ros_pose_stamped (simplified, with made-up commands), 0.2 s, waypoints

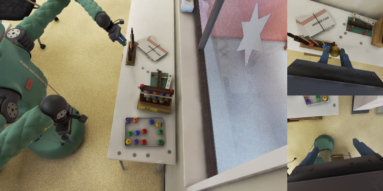R 470 -402 385, 0 0 -100, 0 -100 0, 110. L 723 261 213, 56 -10 -82, -17 -99 0, 32. Base. Camera 731 -736 1221, 7 49 -87, 99 -10 3
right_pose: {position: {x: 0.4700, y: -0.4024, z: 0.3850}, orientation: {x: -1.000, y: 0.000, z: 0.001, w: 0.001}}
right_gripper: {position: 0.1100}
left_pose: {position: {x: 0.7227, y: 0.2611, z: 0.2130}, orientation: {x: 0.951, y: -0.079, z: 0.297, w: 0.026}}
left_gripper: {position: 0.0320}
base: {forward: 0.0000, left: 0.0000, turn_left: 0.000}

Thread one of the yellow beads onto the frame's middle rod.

right_pose: {position: {x: 0.4704, y: -0.4027, z: 0.3845}, orientation: {x: -1.000, y: 0.000, z: 0.001, w: 0.001}}
left_pose: {position: {x: 0.7643, y: 0.3388, z: 0.2140}, orientation: {x: 0.951, y: -0.078, z: 0.299, w: 0.025}}
left_gripper: {position: 0.0013}
base: {forward: 0.0000, left: 0.0000, turn_left: -0.001}
